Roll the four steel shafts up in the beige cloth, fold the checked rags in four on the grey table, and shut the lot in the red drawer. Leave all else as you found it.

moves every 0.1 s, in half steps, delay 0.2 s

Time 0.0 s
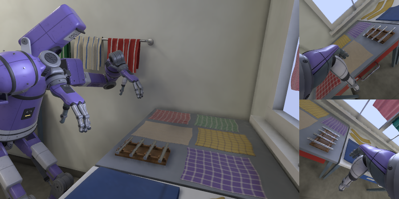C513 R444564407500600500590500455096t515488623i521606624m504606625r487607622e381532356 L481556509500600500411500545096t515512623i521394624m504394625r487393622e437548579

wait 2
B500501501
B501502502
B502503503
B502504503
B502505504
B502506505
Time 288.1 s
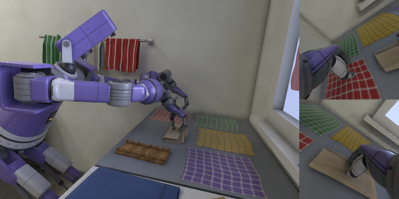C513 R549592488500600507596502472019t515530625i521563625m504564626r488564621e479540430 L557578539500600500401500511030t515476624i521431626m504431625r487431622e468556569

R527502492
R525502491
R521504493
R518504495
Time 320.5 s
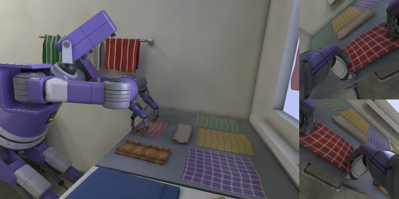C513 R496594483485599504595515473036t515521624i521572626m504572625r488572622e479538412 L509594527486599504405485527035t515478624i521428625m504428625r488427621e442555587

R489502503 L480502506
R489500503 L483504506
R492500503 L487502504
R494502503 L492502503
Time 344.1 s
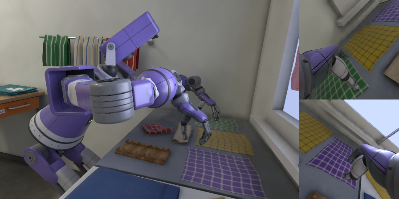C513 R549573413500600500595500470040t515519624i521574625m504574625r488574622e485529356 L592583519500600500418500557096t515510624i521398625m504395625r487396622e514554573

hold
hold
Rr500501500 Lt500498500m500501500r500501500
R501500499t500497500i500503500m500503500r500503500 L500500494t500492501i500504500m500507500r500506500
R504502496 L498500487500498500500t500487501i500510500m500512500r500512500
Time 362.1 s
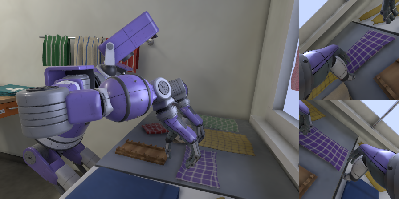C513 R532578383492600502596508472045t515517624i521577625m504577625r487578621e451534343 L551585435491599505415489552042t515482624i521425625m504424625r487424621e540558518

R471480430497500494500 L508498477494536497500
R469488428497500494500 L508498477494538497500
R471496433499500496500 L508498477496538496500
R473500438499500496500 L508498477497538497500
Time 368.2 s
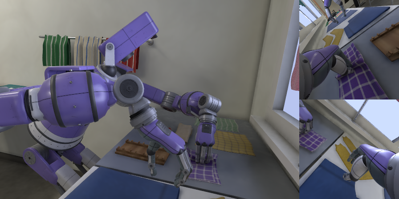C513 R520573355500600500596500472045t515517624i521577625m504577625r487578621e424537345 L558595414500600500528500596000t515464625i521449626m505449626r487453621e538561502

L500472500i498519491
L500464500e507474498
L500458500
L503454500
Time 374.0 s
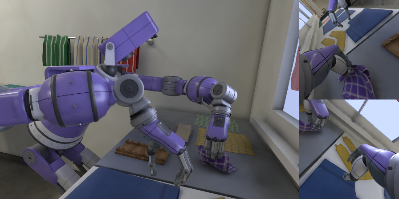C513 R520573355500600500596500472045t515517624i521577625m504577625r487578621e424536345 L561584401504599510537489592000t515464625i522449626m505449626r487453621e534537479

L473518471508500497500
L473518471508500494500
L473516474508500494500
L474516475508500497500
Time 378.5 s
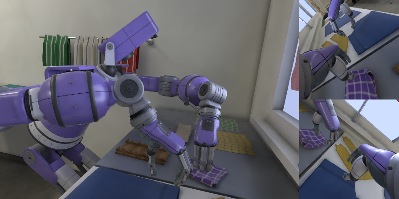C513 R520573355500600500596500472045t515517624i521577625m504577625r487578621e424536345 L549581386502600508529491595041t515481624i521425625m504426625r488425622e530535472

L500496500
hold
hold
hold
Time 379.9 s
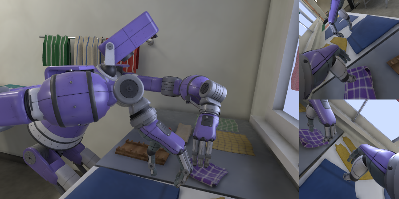C513 R520573355500600500596500472045t515517624i521577625m504577625r487578621e424536345 L549580392502600504537496593054t515488624i521418625m504418625r488418622e535537481

L503508534497514503500
L502516530499510501500
L500522528499506501500
L499528524
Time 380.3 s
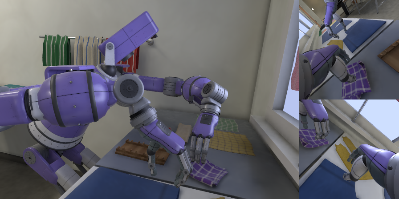C513 R520573355500600500596500472045t515517624i521577625m504577625r487578621e424536345 L550581400501600500547499588055t515488624i521418625m504418625r488418622e538539488

L498528520
L492530514
L489528512
L487524510
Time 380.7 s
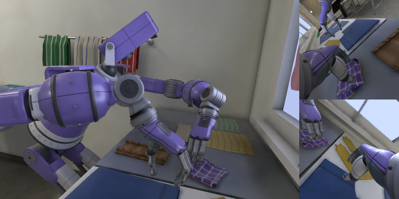C513 R520573355500600500596500472045t515517624i521577625m504577625r487578621e424536345 L550587404500600500549500587055t515488624i521418625m504418625r488418622e539543493

L489522509
L489520506e503504508
L490516504
L493512504
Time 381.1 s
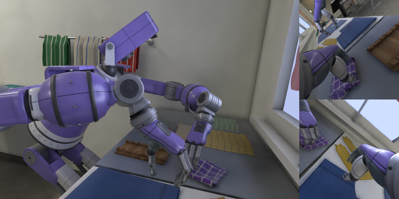C513 R520573355500600500596500472045t515517624i521577625m504577625r487578621e424536345 L548592406500600500549500587055t515488624i521418625m504418625r488418622e540545495

L494510503
L496508501
L499506501
L499504501
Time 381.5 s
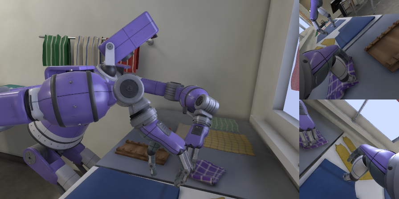C513 R520573355500600500596500472045t515517624i521577625m504577625r487578621e424536345 L546595407500600500549500587055t515488624i521418625m504418625r488418622e540546497

Li501500500
hold
Lt500501500
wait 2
L500498500
R503500500 L501492501
L501480501500498500500
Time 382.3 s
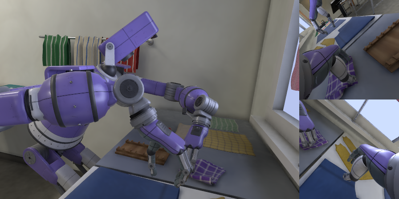C513 R520573355500600500596500472045t515517624i521577625m504577625r487578621e424536345 L546595407500600500548500587055t515488624i521418625m504418625r488418622e540546497

R506500503 L503470503500494500500
R510500510 L507462510500490500500
R519500518 L515460522500484500500
R529500533 L523468536500476500500
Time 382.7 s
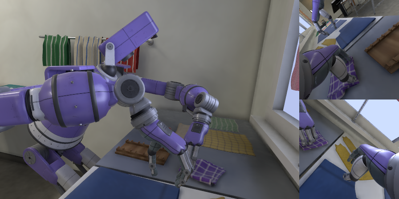C513 R521573355500600500596500472045t515517624i521577625m504577625r487578621e425536344 L546590407500600500546500589055t515489624i521418625m504418625r488418622e541544499

R536500546 L532476548500470500500e509474559
R542500554 L536484557500466500500
R543500556 L538486559500466500500
R543500559e569490497 L536488560500464500500
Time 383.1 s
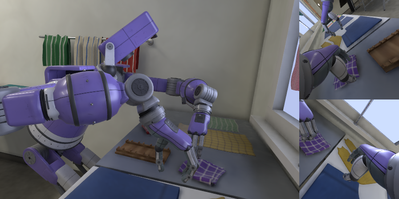C513 R527573363500600500596500472045t515517624i521577625m504577625r487578621e435536343 L552584415500600500530500596055t515489624i521418625m504418625r488418622e542539510

R545500560e569486500 L538488559500464500500
R545498560 L539488560500464500500
R545500560 L539488560500464500500
R545500557 L538486559500466500500
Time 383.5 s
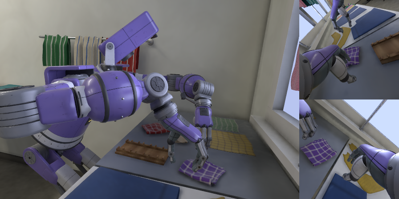C513 R536573375500600500596500472045t515517624i521577625m504577625r487578621e450534343 L560582428500600500504500600055t515489624i522418625m504418625r488418622e542536524

R545500557 L538488562500464500500e488480553
R545500560 L539488563501464501500e485478553
R543500559 L539488560500466500500
R546502561 L539490560500464500500
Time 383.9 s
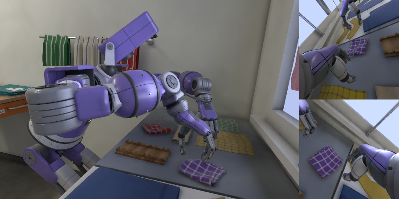C513 R545573387500600500596500472045t515517624i521577625m504577625r487578621e465532346 L567579440500600500479500598055t515489624i522418625m504418625r488418622e539532535

R549504561 L539494560500464500500
R549506564e570490537 L541498559500466500500
R551508566 L542504557500468500500
R551508566 L541504556500470500500
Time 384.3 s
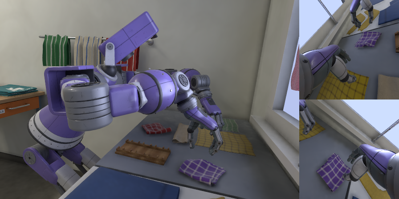C513 R555574399500600500596500472045t515517624i521577625m504577625r487578621e480531353 L576577452500600499455501589055t515489624i522418625m504418625r488418622e536531544

R551510566 L539508554501470501500
R551508566 L541504556501468499500
R551508566 L542506557501468499500e488496524
R549508564e555500558 L541504556500468500500e489494523
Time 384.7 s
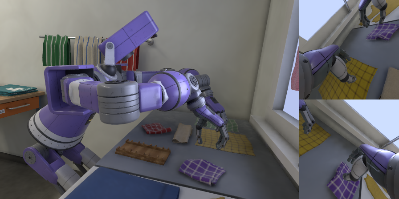C513 R566575413499600500596501472045t515517624i521577625m504577625r487578621e494531363 L584578464500600500436500577055t515489624i522418625m504418625r488418622e534531550

R551508566 L541504556500468500500e492494514
R552506567 L541502556501468499500
R549512567 L539508557501468499500
R551510566 L542506557500468500500
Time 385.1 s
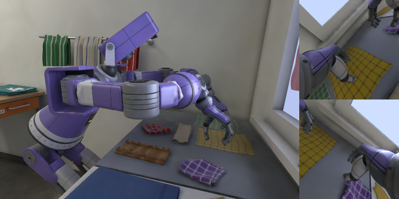C513 R576577426499600500596501472045t515517624i521577625m504577625r487578621e505531376 L593579475500600499421500561055t515489624i522418625m504418625r488418622e532530553

R551508566 L542506554500470500500
R546514561 L538510550500472500500
R545520557 L535516545501476499500
R536526546 L530522535501482499500
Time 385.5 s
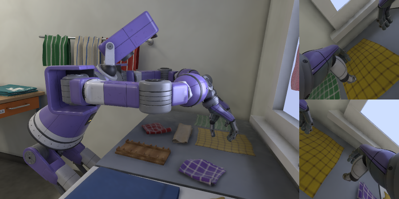C513 R587579440499600500596501472045t515517624i521577625m504577625r487578621e514532391 L601580487500600500409500542055t515489624i522418625m504418625r488418622e531531555

R530530540 L526524528500488500500
R522528529 L519524518500492500500
R517522522 L514518514500494500500
R513516515 L510512510
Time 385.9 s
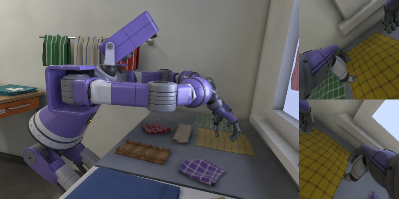C513 R594585449499600500596501472045t515517624i521577625m504577625r487578621e517535402 L607585494500600500405500531055t515489624i522418625m504418625r488418622e531534555

R509510511 L507508507500498500500
hold
hold
hold
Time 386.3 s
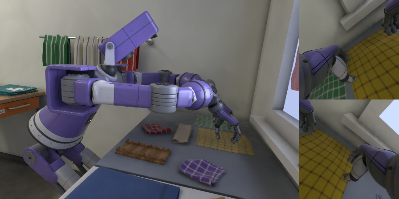C513 R596587452500600500596500472045t515517624i521577625m504577625r487578621e518537405 L609587496500600500404500528055t515489624i522418625m504418625r488418622e531534555

R500502500 L501502499t500495500i499505500m500505500r500505500
R500506500 L501506499
R501512499 L501512499t500497500i500502500m500501500e503500497
R501516499 L503516497t501489498i500506499m500503499e501496496
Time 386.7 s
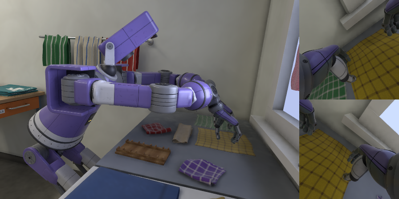C513 R596588452500600500596500472045t515517624i521577625m504577625r487578621e518537405 L609588495500600500404500528048t515485625i521422625m504422625r488421622e531535554

R501520499 L504518499t500498500i500501500m500501500e503500494
R501518501 L504518499t500492499i500505500m500504500e503508497
R500522500 L500524500t499504501i500498501m500500501e501510499
R500516500 L501518499e503510497
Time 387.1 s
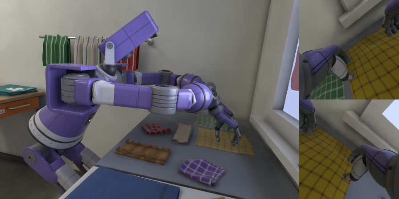C513 R596592452500600500596500472045t515517624i521577625m504577625r487578621e518539406 L610592495500600500404500528040t515480624i521425625m504424625r488423622e532535554

R500512500 L501512499i500497500e501506499
R500516500 L500514500t500502500m500499500e500506500
R503510500 L500508500
R500508500 L500508500
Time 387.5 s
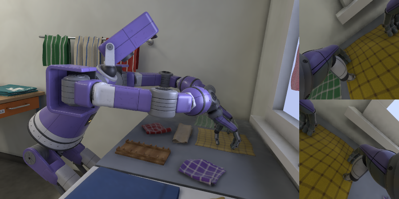C513 R597595452500600500596500472045t515517624i521577625m504577625r487578621e518541406 L610595495500600500404500528044t515483625i521423625m504423626r488423622e532537553

R497508500
R499506499 L500506500
hold
Rt500499501m500500501 L499506501
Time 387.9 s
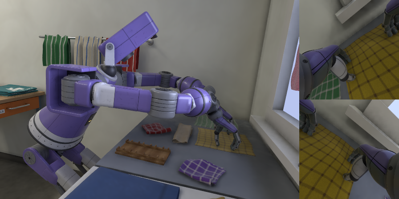C513 R597596452500600500596500472045t515517624i521577625m504577625r487578621e518541406 L610595495501600500404501528045t515483624i521423625m504423625r488423622e532537553

hold
Ri500500501
Rt500503500i500498500m500497500r500497500 Lt500497500i500503500m500503500r500503500
Rt500505500i500495500m500495500r500495500 Lt500495500i500505500m500505500r500505500
Ri500494500m500495500 Lr500505500
Rt500505500i500495500m500495500r500495500 L500506500t500495500i500505500m500505500r500505500
Rt500505500i500495500m500495500r500495500 Lt500496500i500505500m500505500r500505500
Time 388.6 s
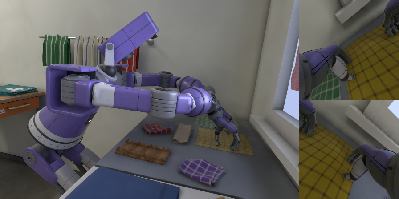C513 R597595452500600500596500472040t515519625i521574625m504573625r487574621e518541406 L610595495500600500404501528039t515480624i521426625m504426625r488426622e532537553

Rt500505500i500495500m500495500r500495500 Lt500496500i500505500r500505500
Rt500506500i500495500m500495500r500495500 Lt501495500i500505500m500505500r500505500
Rt500507500i500495500m500495500r500495500 Lt501495500i500505500m500504500r500505500
Rt500507500i500495500m500495500r500495500 Lt500495500i500505500m500504500r500505500
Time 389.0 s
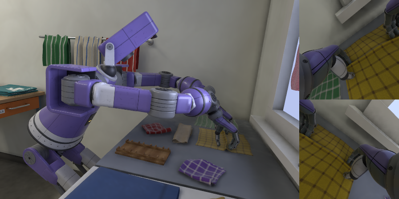C513 R596595452500600500596500472030t515522625i521568625m504567625r487568621e518541406 L610595495500600500404500528030t514476625i521432625m504432625r488432622e532537553

Rt500507499i500495500m500495500r500495500 Lt500495500i500505500m500504500r500505500
Rt500507499i500494500m500495500r500495500 Lt500495500i500505500m500504500r500505500
Rt500507500i500494500m500495500r500495500 Lt500495500i500505500m500504500r500505500
Ri500494500m500495500r500495500 Lt500494500i500505500m500504500r500505500
